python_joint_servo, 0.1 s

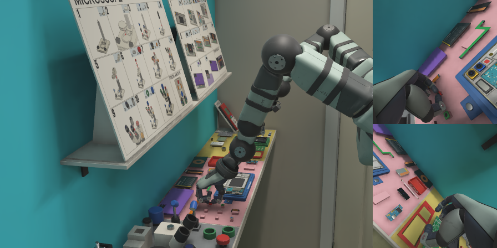R joints 137 51 41 128 51 19 -23, 471 -239 86, 0 1 -100, 100 1 0, 20, tips 14 16 91, 14 62 91, 5 36 62, -9 34 56. L joints 129 6 18 113 24 20 8, 524 164 7, 0 1 -100, -99 -11 0, 0, tips 15 -28 90, 16 -45 92, 6 -37 60, -8 -34 53. Torso joints 671. Base. Camera 210 1266 591, 31 -91 -28, -95 -31 -5
right.servo_j([2.383, 0.890, 0.712, 2.233, 0.889, 0.326, -0.401])
right.gripper.move(0.020)
right.move_thumb(0.014, 0.016, 0.091)
right.move_index(0.014, 0.062, 0.091)
right.move_middle(0.005, 0.036, 0.062)
right.move_ring(-0.009, 0.034, 0.056)
left.servo_j([2.251, 0.097, 0.319, 1.979, 0.417, 0.350, 0.146])
left.gripper.move(0.000)
left.move_thumb(0.015, -0.028, 0.090)
left.move_index(0.016, -0.045, 0.092)
left.move_middle(0.006, -0.037, 0.060)
left.move_ring(-0.008, -0.034, 0.053)
torso.move(0.671)
base.move(0.000, 0.000, 0.000)

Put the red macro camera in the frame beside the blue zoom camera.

right.move_thumb(0.013, 0.016, 0.090)
right.move_index(0.013, 0.062, 0.091)
left.servo_j([2.257, 0.099, 0.319, 1.980, 0.417, 0.345, 0.145])
left.move_thumb(0.015, -0.033, 0.088)
left.move_index(0.017, -0.039, 0.089)
left.move_middle(0.006, -0.037, 0.057)
left.move_ring(-0.008, -0.034, 0.052)
